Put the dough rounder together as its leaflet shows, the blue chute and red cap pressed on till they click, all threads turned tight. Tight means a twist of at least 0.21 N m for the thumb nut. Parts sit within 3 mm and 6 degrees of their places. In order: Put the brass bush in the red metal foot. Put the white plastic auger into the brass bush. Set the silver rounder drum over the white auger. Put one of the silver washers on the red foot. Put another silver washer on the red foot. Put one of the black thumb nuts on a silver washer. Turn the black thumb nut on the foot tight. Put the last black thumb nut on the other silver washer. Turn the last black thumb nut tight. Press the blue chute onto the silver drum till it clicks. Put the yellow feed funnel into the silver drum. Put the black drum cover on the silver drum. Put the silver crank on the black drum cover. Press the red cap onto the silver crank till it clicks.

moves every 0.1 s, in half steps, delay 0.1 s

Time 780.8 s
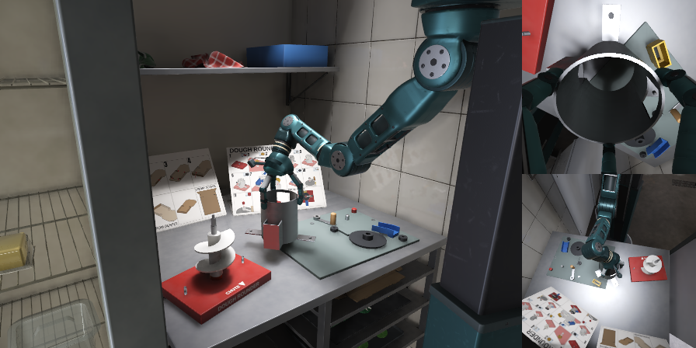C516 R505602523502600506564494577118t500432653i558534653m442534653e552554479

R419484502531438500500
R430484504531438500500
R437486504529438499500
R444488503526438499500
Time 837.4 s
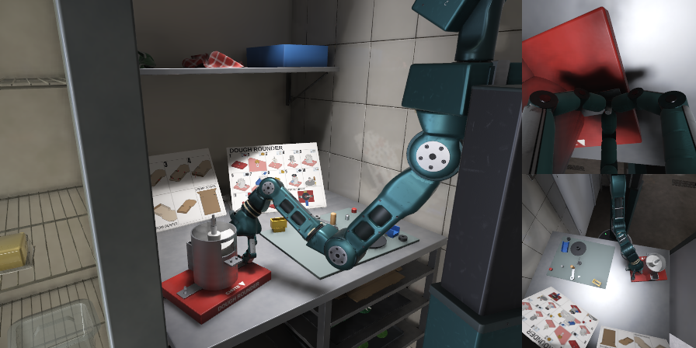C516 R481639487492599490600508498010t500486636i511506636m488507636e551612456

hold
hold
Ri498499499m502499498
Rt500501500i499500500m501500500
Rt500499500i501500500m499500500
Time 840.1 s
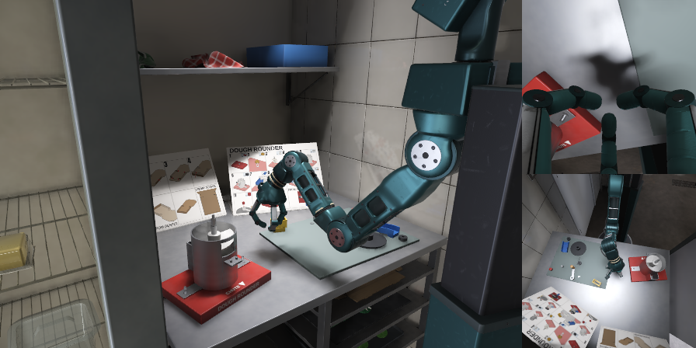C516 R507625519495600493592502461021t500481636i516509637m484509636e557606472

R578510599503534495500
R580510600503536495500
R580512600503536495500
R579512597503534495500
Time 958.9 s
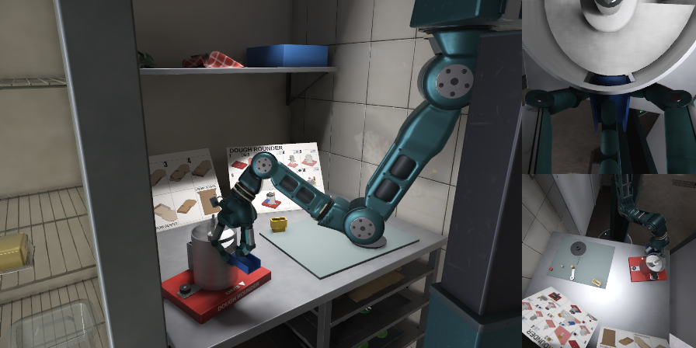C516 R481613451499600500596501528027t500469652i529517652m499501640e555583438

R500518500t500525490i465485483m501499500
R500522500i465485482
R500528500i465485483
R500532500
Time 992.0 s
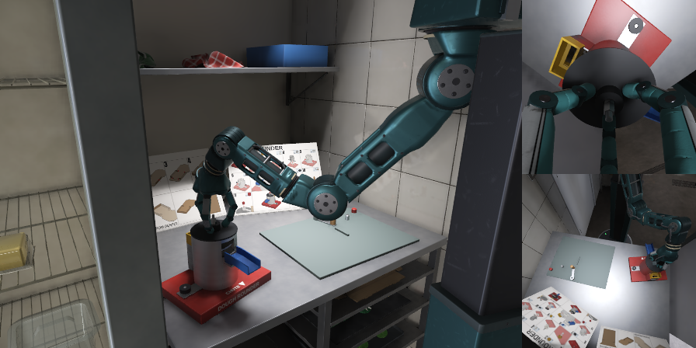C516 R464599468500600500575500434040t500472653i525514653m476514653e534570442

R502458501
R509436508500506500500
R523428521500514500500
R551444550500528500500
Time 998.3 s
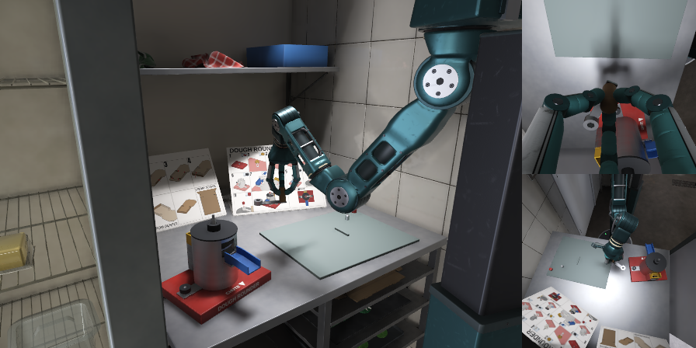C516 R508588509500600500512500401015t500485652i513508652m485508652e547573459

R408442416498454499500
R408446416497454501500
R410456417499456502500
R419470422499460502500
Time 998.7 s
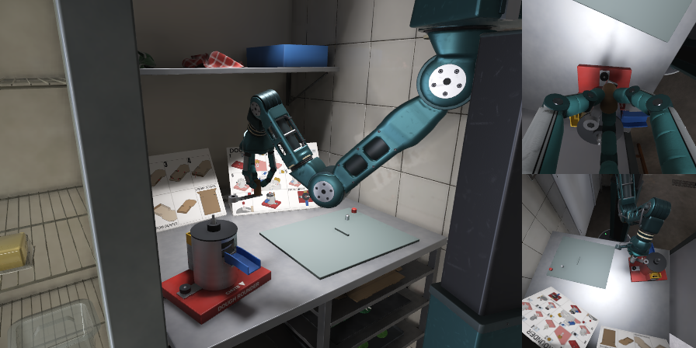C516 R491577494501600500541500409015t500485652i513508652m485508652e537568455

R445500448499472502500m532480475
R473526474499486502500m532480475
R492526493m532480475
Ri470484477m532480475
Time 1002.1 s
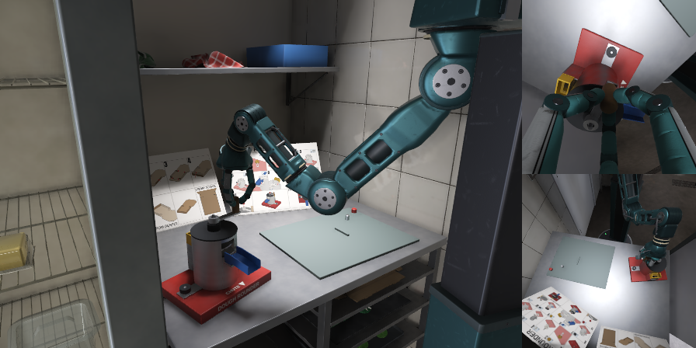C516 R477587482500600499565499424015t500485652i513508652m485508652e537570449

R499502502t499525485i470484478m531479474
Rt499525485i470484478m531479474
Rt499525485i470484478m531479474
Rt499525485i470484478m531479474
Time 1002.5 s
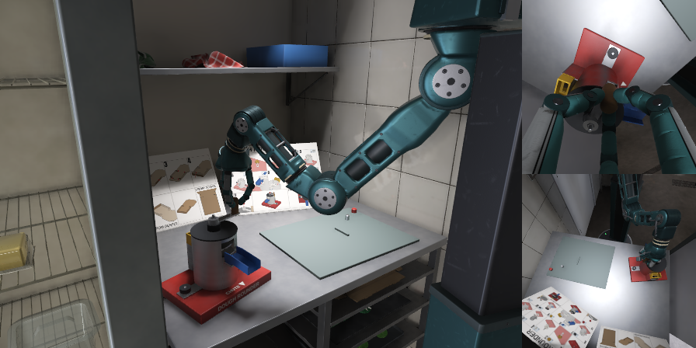C516 R477588483500600498566499425015t500485652i513508652m485508652e537570449

R500500500t499519489i476488485m525483482
Rt500507497i491496496m509494495
Rt500499500i501500500m499500500
Rt500499500
R500494500t500499500i501501500m499501500
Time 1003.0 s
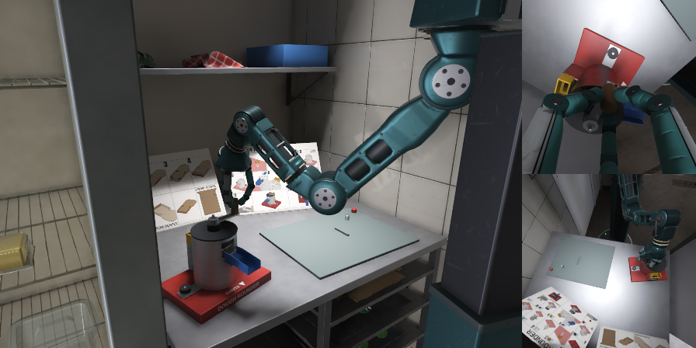C516 R477588483500600499566499425019t500483652i515509653m483510653e537570449

R500478500t500498499i501501499m499501499
R504458505t500495499i505503499m496502499
R526452527500506500500t500489500i511506499m491505500
R550460552503514499500i509505500
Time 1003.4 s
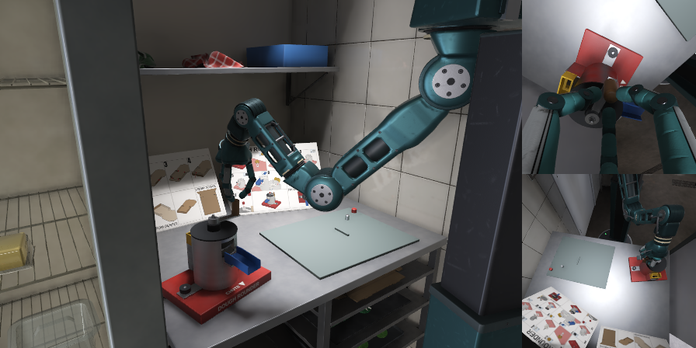C516 R479581485499600499565499424030t500477652i520511652m479512652e535568452

R568476581503520499500i506503501
R575492600503522499500m498501500
R575504611504522498500t500499500
R571512614504522498500
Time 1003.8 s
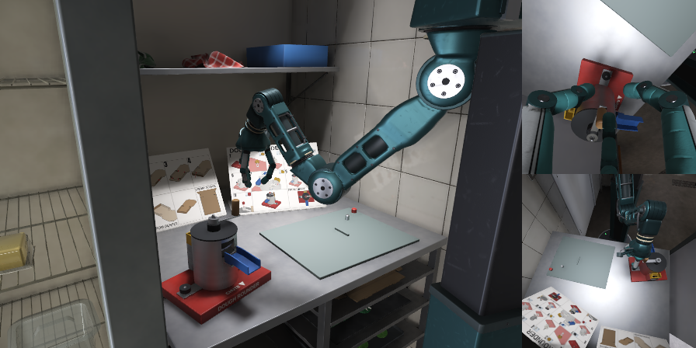C516 R494578505500600501553501415042t500471652i526515653m474515653e541568462

R569512614503522499500
R570512613503522499500
R572512612504520500500
R576512610504520500500
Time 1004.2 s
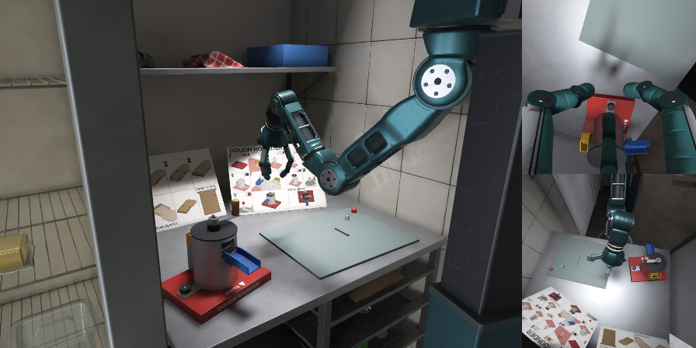C516 R509581530500600503538502408042t500471652i526515653m474515652e549566473

R584510605504520500500
R587510600505520499500
R593512594505522499500
R599512588504522500500
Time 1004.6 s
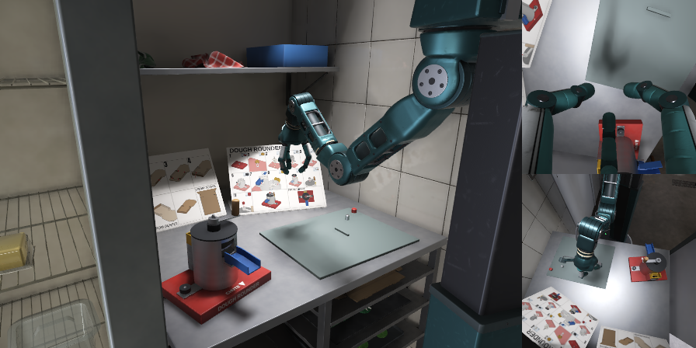C516 R528583552501600505524504403042t500471652i526515653m474515652e558562483

R605512581504522500500
R609512575504522500500
R613514569504524500500
R618514565504524500500
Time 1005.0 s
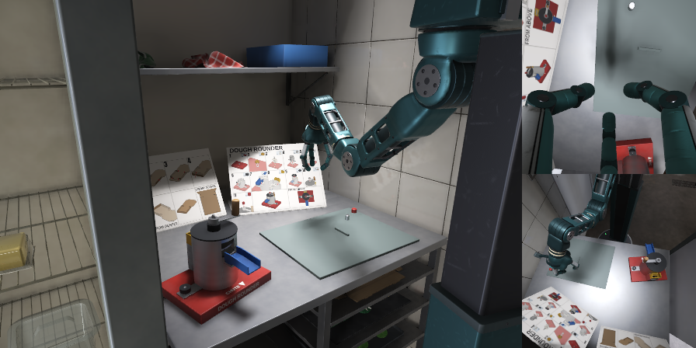C516 R552586568502600507507507400042t500471652i526515653m474515652e569559490

R619512563506524501500
R617514562506526501500
R610514565506526501500
R603514565504524500500
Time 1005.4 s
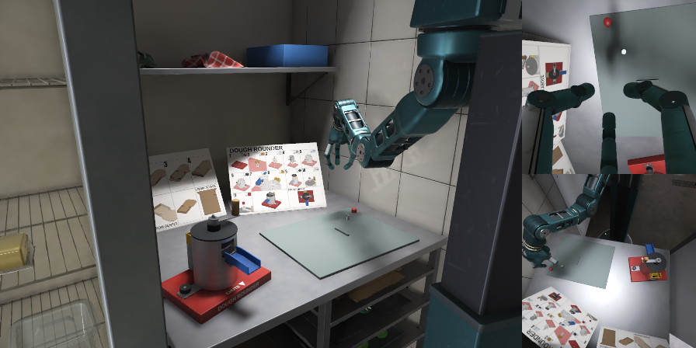C516 R577589582502600510488510401042t500471652i526515653m474515652e580554497

R586510562504520500500
R566508554504516500500
R544504539503512499500
R525502525503508499500
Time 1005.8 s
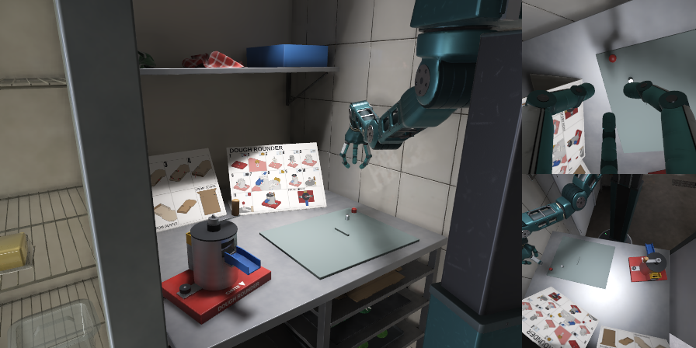C516 R592591594503599511475511404042t500471652i526515653m474515652e587542504

R510500511
hold
hold
hold
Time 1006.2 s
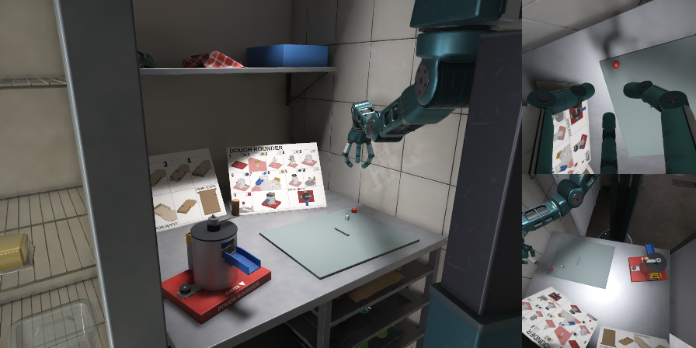C516 R594591595503599512474512404042t500471652i526515653m474515652e587540505

R499504502
R499512502e500512500
R498524499e500528500
R498536499e500540500
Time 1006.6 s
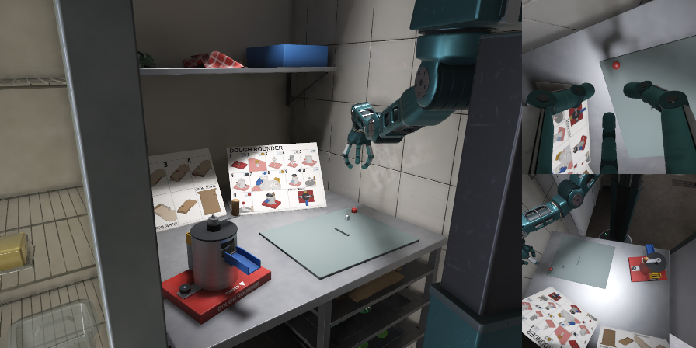C516 R593594595503599512474512404042t500471652i526515653m474515652e587543505

R500546500e500542500
R500556500e500544500
R500552500e500542500
R500542500e500542500
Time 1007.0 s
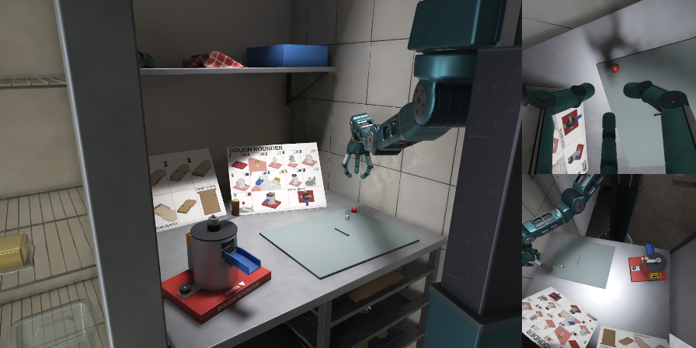C516 R593605595503599512474512404042t500471652i526515653m474515652e587552505

R500538500e500542500
R500540500e500542500
R500542500e500542500
R500542500e500542500
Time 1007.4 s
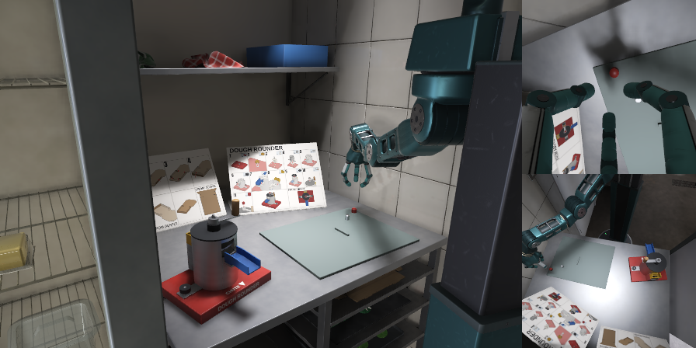C516 R593614595503599512474512404042t500471652i526515653m474515652e587561505

R500540500e500542500
R500540500e500542500
R500542500e500542500
R500540500e500542500
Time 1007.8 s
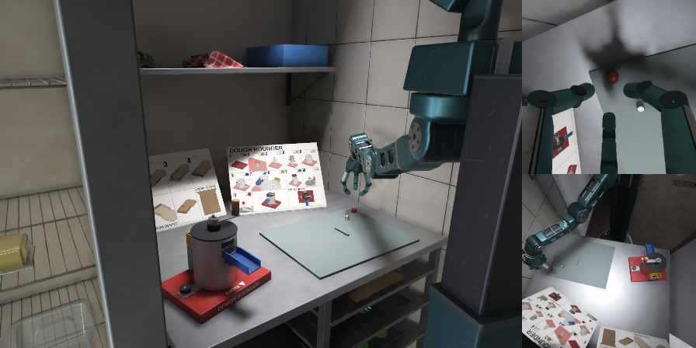C516 R593623595503599512474512404042t500471652i526515653m474515652e587570505

R500538500e500542500
R500532500e500540500
R500522500e500534500
R500510500
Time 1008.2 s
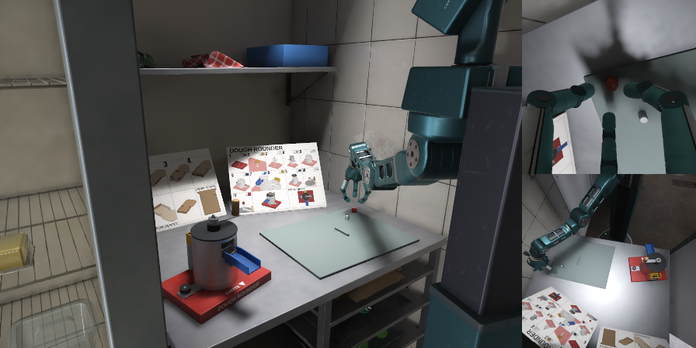C516 R593630595503599512474512404042t500471652i526515653m474515652e587579505

hold
hold
R501522498t500504500i495497500m504497500
R502542501
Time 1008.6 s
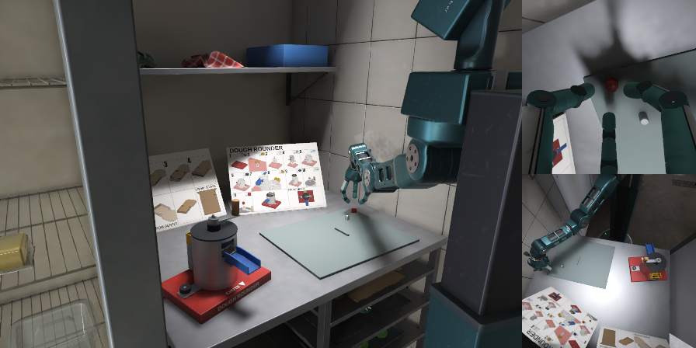C516 R593632595503599512474512404041t500471652i525514653m475514653e587579505

R502550501t500504500i495497500m504497500
R502542501t500504500i495497500m505497500
R500528500t500504500i495497500
R500514500t500504500i495497500m505497500
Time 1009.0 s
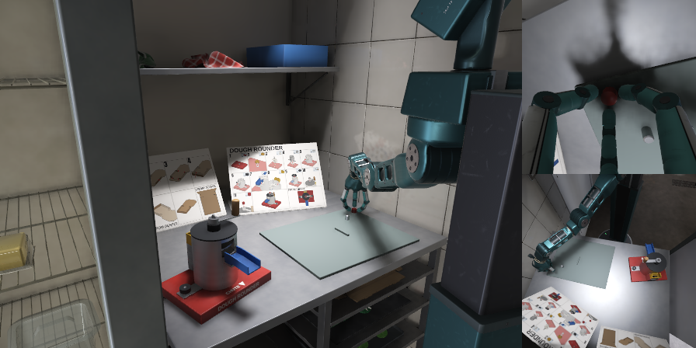C516 R594641595503599512474512404027t500477652i518511653m481511653e588578506

Rt500504500i495497500m505497500
Rt500504500i495497500m505497500
Rt500504500i495497500m505497500
Rt500502499i496498498m504498498
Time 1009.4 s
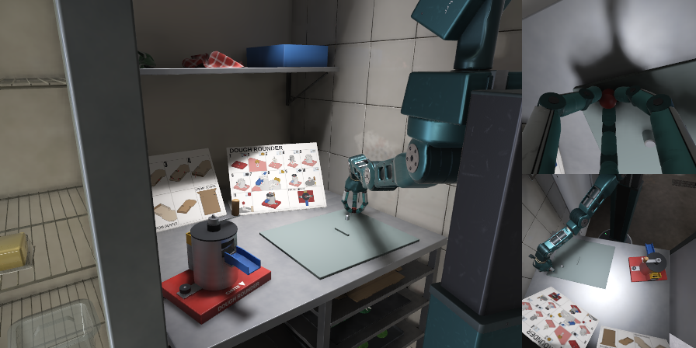C516 R594641595503599512474512404019t500481653i514508654m485509653e588578506

Rt500506497i491495495m509495495
Rt500510495i487492492m513492492
Rt500510495i486492492m514492492
hold
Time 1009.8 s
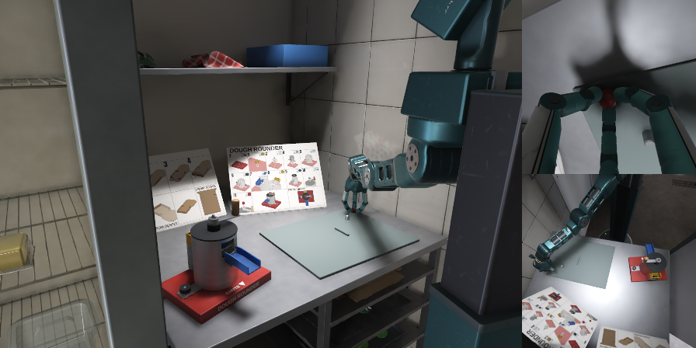C516 R594641595503599512474512404017t500482652i513508653m486508652e588578506

hold
R488482497498500499500i487492492
R471462490496500500500
R436450475493500500500
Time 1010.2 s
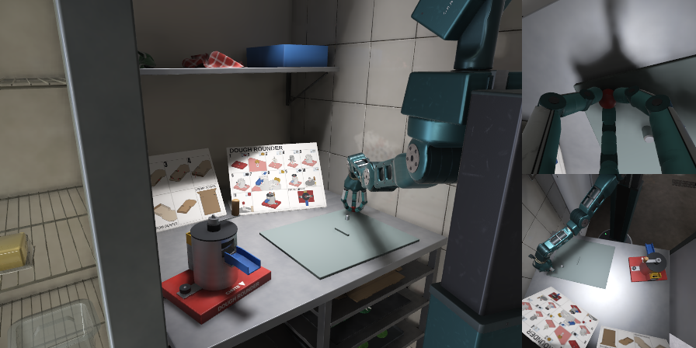C516 R591637594503599511474511404016t500482652i513508652m486508652e586579505

R404450462491500499500
R386448452491500499500
R384448448493500500500
R386446445495498501500
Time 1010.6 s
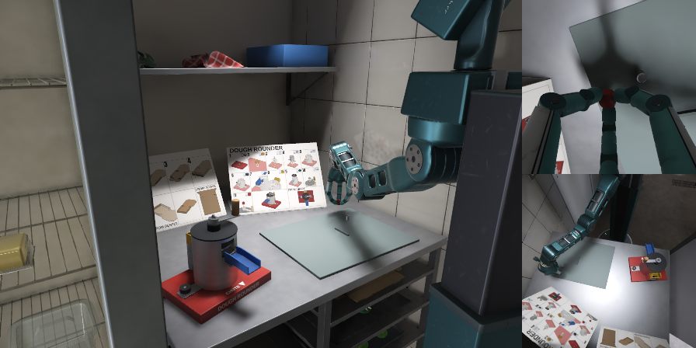C516 R569626585503600505474506404016t500482652i513508652m486508652e574584501

R391446441496496502500
R391446436497494501500
R392446432499492502500
R394446428499488502500
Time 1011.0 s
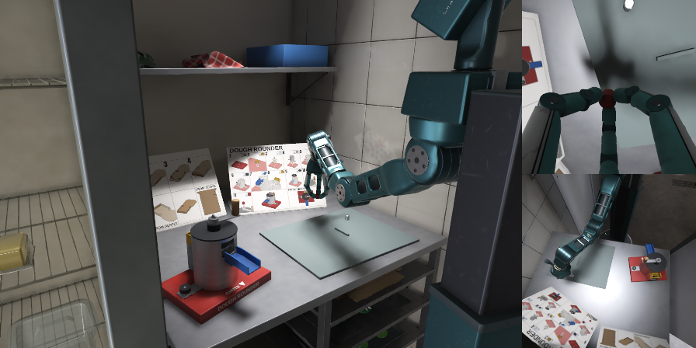C516 R545615571502600505478505403016t500482652i513508652m486508652e561587496

R398446426499486502500
R400446423500484500500
R403448420502480501500
R404450418502476501500
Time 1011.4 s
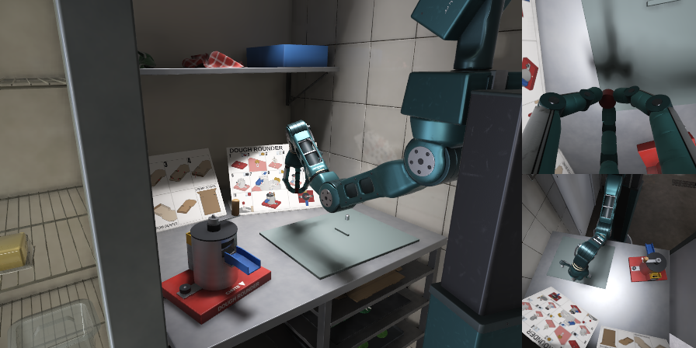C516 R524603555501600506490506401016t500482652i513508652m486508652e549588490

R407450415502474501500
R409450412502474501500
R412452406502472501500
R416454404502468501500
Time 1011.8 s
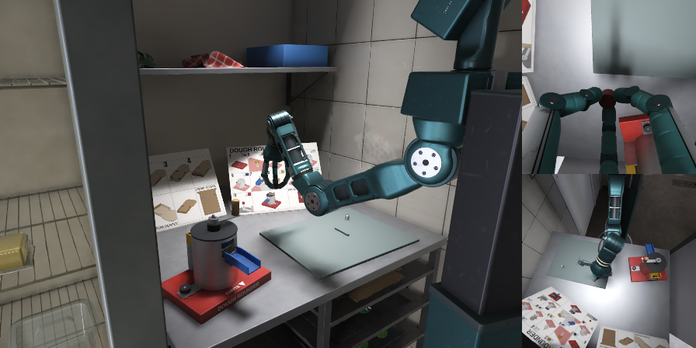C516 R504592535499600508510509401016t500482652i513508652m486508652e536586481

R417456402503466502500
R419458399504464500500
R422460397504464500500
R425464393504462500500
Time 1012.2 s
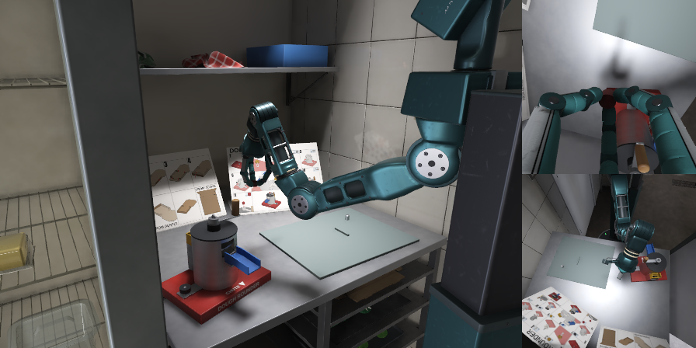C516 R486583514496599511536512407016t500482652i513508652m486508652e525583470

R428470391504462500500
R434478385503464502500i488492493m513491493
R439484381502464501500i488492493m512491493
R447496379498466499500i488492493m512491493
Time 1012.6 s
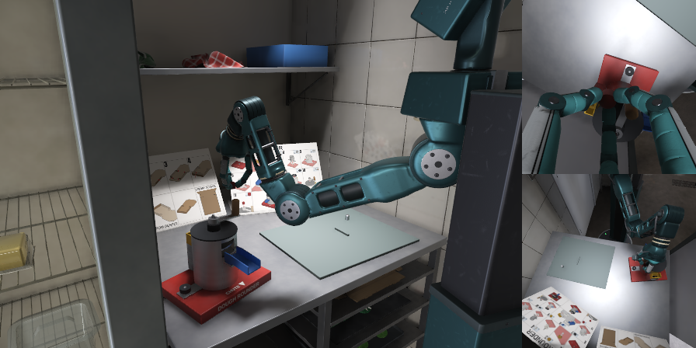C516 R472578489492599513560515421016t500482652i513508652m486508652e516581456

R456508384497472498500i488492493m512491493
R468516410496480500500i488492493m512491493
R482518442496486500500i488492493m512491493
R493512473i488492492m512491492
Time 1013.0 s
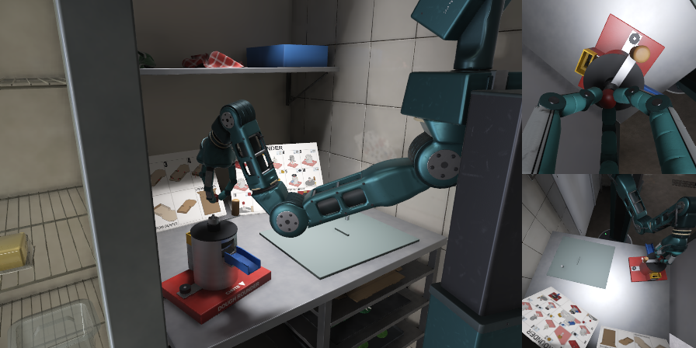C516 R464581469491599510572513432016t500482652i513508652m486508652e514583444

Ri488492492m512491492
Ri488492493m512491493
Ri488492493m512491493
R500502500i488492493m512491493
R500514500i488491493m512491493
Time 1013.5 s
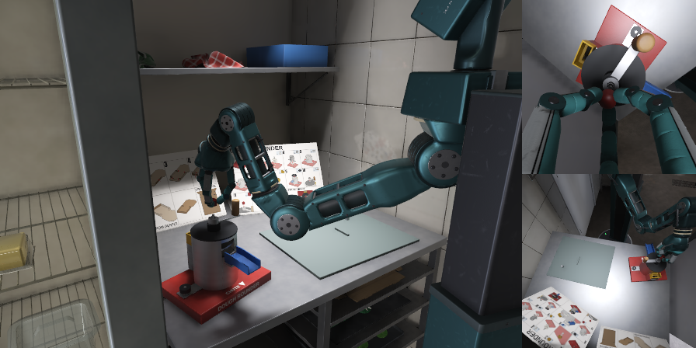C516 R464581468491599509572513432016t500482652i513508652m486508652e514584444

R499526502i488491493m512491493
R500528500i488491493m512491493
R500522500i488491493m512491493
R500514500i488491493m512491493
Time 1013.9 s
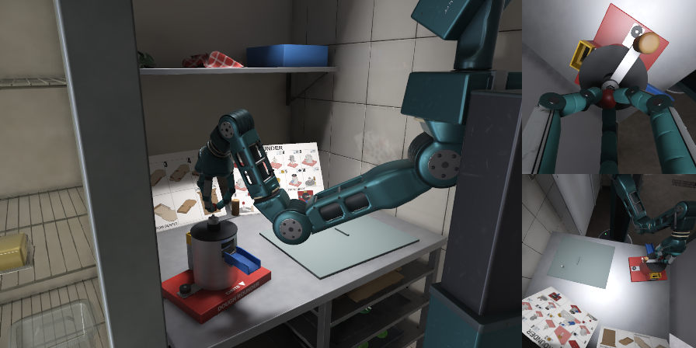C516 R464586468491599509572512432016t500482652i513508652m486508652e516587443

R502508501i488491493m512491493
R503504499i488491493m512491493
R501502498i488491493m512491493
R498502496i488491493m512491493
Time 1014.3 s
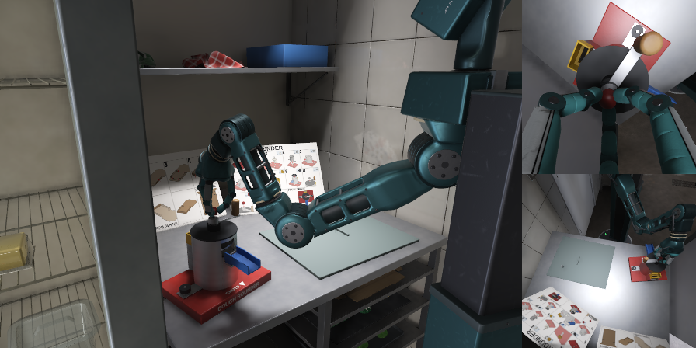C516 R464588468491599509572513432016t500482652i513508652m486508652e516589443

R497502498i488491493m512491493
R496502502i488491493m512491493
R500500504i488491493m512491493
R502500504i488491493m512491493
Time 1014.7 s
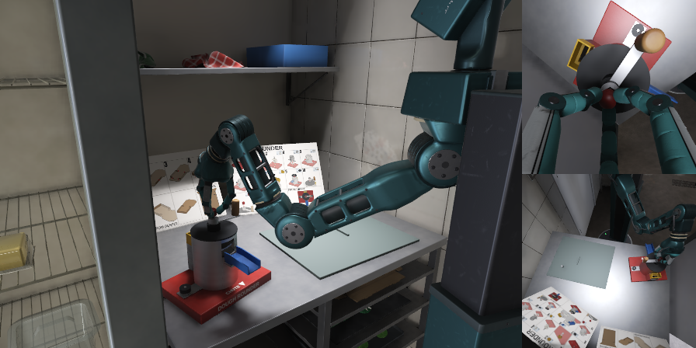C516 R464588468491599509572513432016t500482652i513508652m486508652e516588443

R503502502i488491493m512491493
R503504499i488491493m512491493
R501504498i488491493m512491493
R498506499i488491493m512491493
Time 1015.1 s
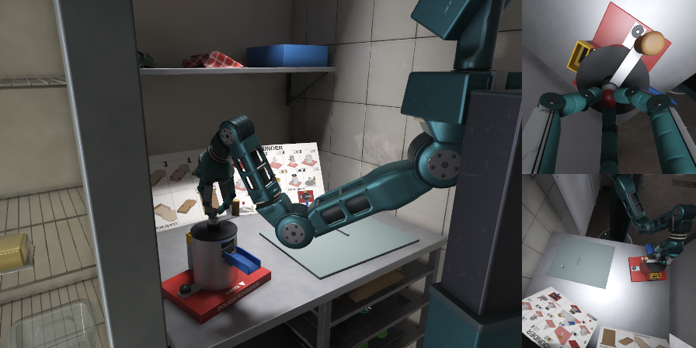C516 R464589468491599509572512432016t500482652i513508652m486508652e517589443

R498506499i488491493m512491493
Ri488491493m512491493
Ri488491493m512490493
Ri489491493m512490493
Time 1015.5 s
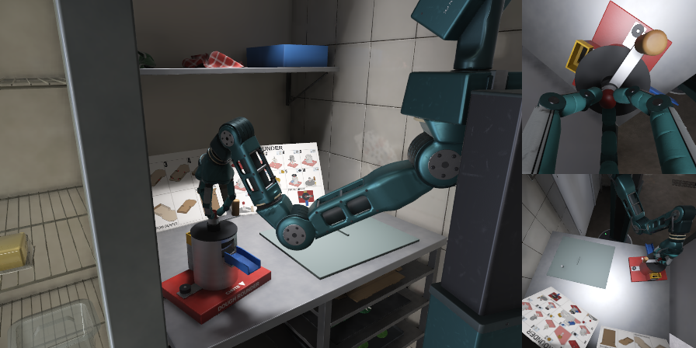C516 R464589468491599509572513432016t500482652i513508652m486508652e517590443

Ri489491493m512490493
R500500500t500513494i485489490m515488490
R500506500t500522488i473482480m527482480
R500512500t500529481i466478469m535478469
R500514500t500530481i466478469m534478469
R500516500i466478470m534478470
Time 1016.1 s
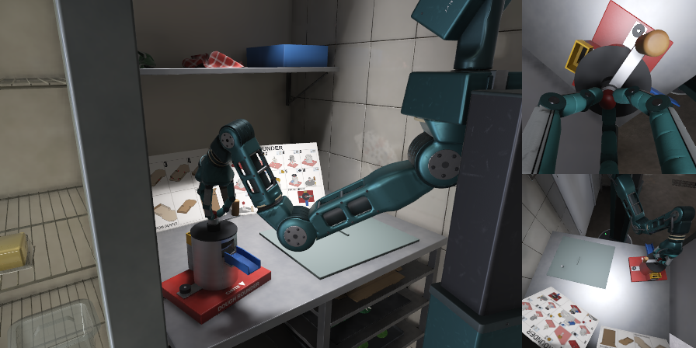C516 R464591468491599509572513432014t500483651i512507651m487508651e518591443

R500520500t500529482i466478470m534478470
R500526500i466478470m534478470
R500530500i466478470m534478470
R500532500
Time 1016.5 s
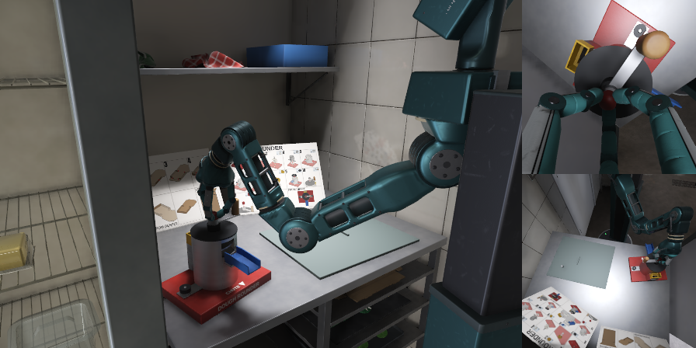C516 R464591468489599510572515432014t500483651i512507651m487508651e518592443

R500536500
R499538502
hold
hold
R499530502
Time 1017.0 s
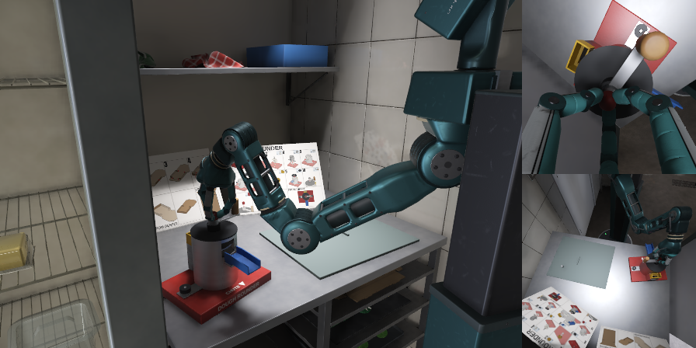C516 R464591468488599510572515432014t500483651i512507651m487508651e519592443

R499522502
R499516502
R500510500
R500508500
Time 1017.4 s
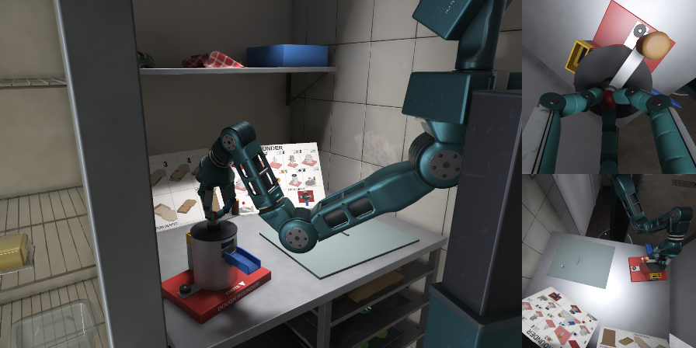C516 R464591468490599509572514432014t500483651i512507651m487507651e518591443

hold
hold
R499500502500500500500
hold
hold
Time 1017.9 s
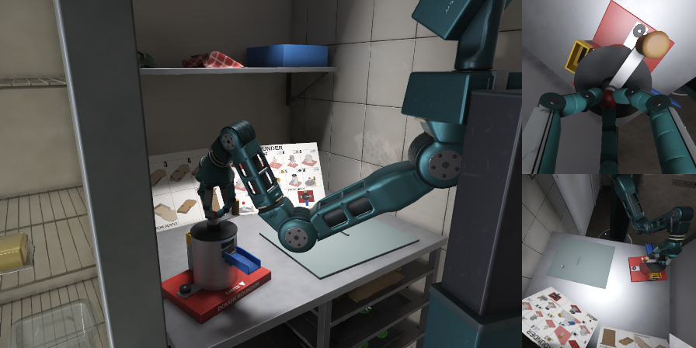C516 R464591468490599509572514432014t500483651i512507651m487508651e518591443

hold
hold
R501506498t500520490i475485482m525486483
R501508498t500505498i493496497m507496497
Rt500499500i501500500m499500500
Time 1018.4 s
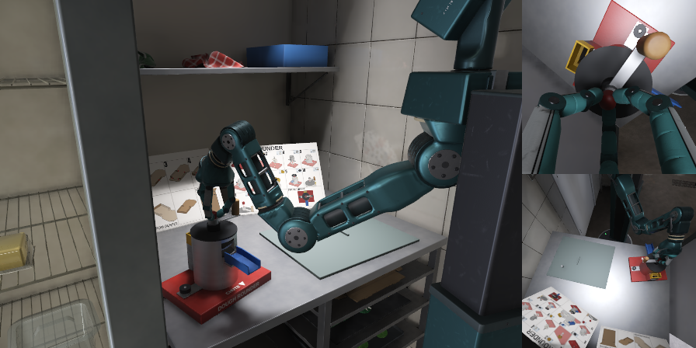C516 R464591468490599509572514432015t500482651i513507651m486508652e518591443

R500506500t500499500
R499494502t500499500i501501500m499501500
R499478502500500500500t500498500i501501500m499501500
R500464500501500505500t500493500i508505500m493504500
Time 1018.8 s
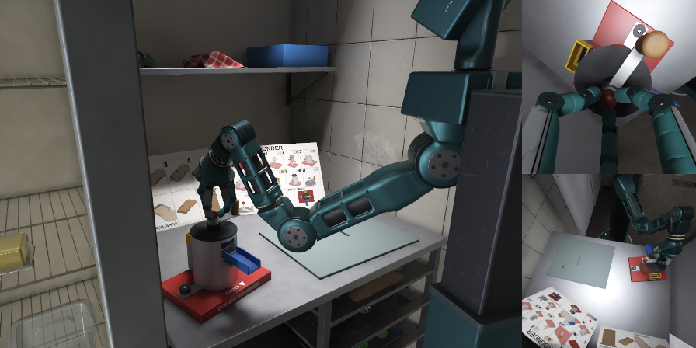C516 R464589468490599509572514432021t500480652i515509652m484509652e517590443

R503456499503500511500t500486500i515509500m487507500
R505446499503498518500t500483501i517510501m484509501
R504438500503498525500t500486501i513508501m487508501
R502438501502498527500t500493500i507504500
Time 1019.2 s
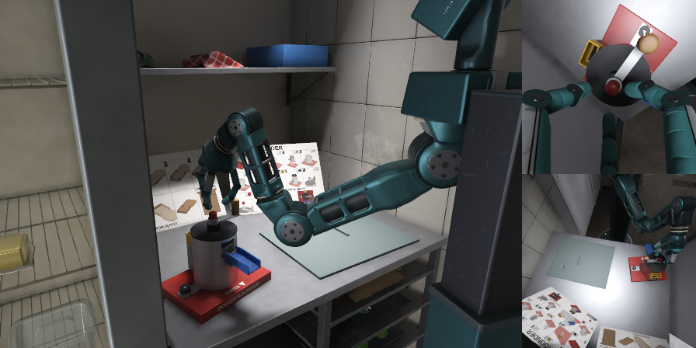C516 R464578468477597511570525433056t500462652i531518653m469518653e515587444

R503442499503500525500t500498500
R503454499502500520500m498501500
R501466498501500514500
R500482500500500507500
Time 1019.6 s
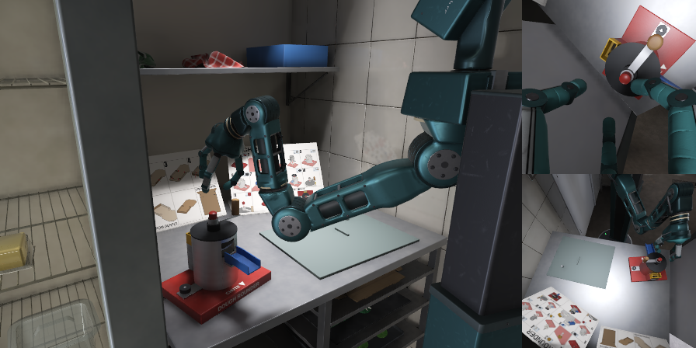C516 R464567468462592512566536434063t500460652i534520652m466520653e514584445

hold
hold
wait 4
R500502500
hold
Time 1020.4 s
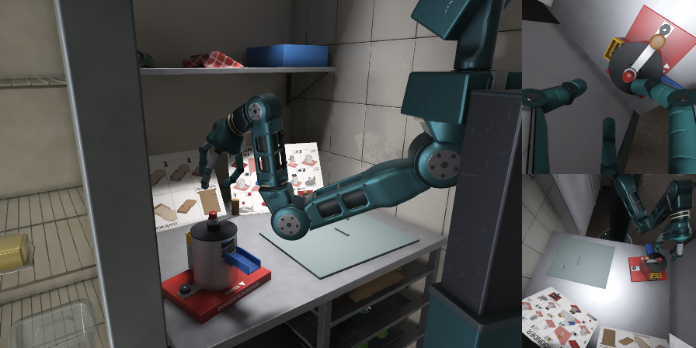C516 R464567468461591513565537434063t500460652i534520652m465520653e514584445

hold
hold
hold
hold
